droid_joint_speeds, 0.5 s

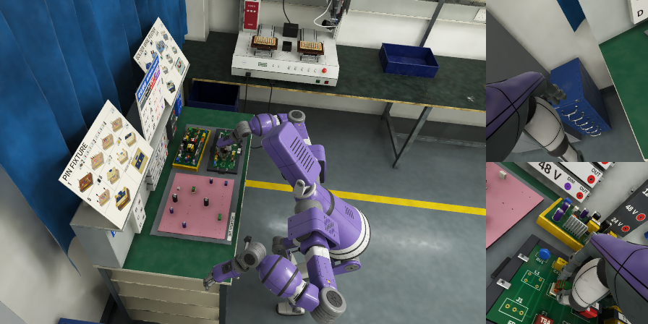R joints 112 89 -79 114 70 -59 35, 494 -402 59, -4 1 -100, 100 -8 -4, 10, tips 15 33 124, 24 57 125, 6 58 125, -10 42 56. L joints 77 104 -22 129 -96 74 -131, 420 380 197, 0 0 -100, -97 -26 0, 96, tips 15 12 123, 21 -106 124, 4 -106 125, -13 -107 122. Torso joints 300. Base. Camera 373 950 1480, 1 -68 -73, -100 -7 6

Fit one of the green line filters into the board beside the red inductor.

[-0.02, 0.00, -0.01, 0.00, -0.02, 0.03, 0.01, 1.00, 0.000, 0.000, 0.000, 0.000, 0.000, 0.000, 0.000, 0.000, 0.000, 0.000, 0.000, 0.000, 0.00, 0.00, 0.00, 0.00, 0.00, 0.00, 0.00, 0.00, 0.000, 0.000, 0.000, 0.000, 0.000, 0.000, 0.000, 0.000, 0.000, 0.000, 0.000, 0.000, 0.000, 0.000, 0.000, 0.000]
